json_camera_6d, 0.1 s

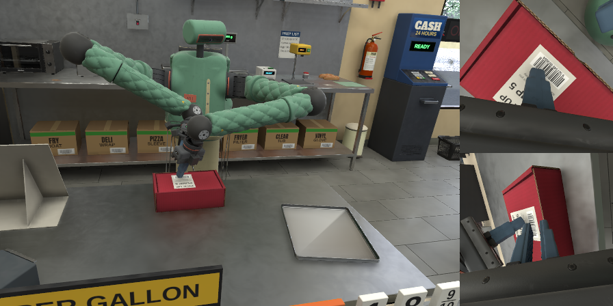R -201 13 1315, -20 86 -47, -22 43 87, 12. L -185 78 1233, -39 78 48, 69 -10 72, 0. Base. Camera 1445, 6 -92 -38
{"right": {"position": [-0.201, 0.013, 1.315], "rotation": [-0.956, -0.275, -0.104, -0.220, 0.433, 0.874], "gripper": 0.012}, "left": {"position": [-0.185, 0.078, 1.233], "rotation": [-0.608, -0.613, 0.505, 0.692, -0.097, 0.715], "gripper": 0.000}, "base": [0.000, 0.000, 0.000]}

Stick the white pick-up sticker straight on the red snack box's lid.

{"right": {"position": [-0.201, 0.011, 1.316], "rotation": [-0.956, -0.275, -0.103, -0.219, 0.434, 0.874], "gripper": 0.012}, "left": {"position": [-0.189, 0.075, 1.254], "rotation": [-0.607, -0.613, 0.505, 0.692, -0.097, 0.715], "gripper": 0.000}, "base": [0.000, 0.000, 0.000]}
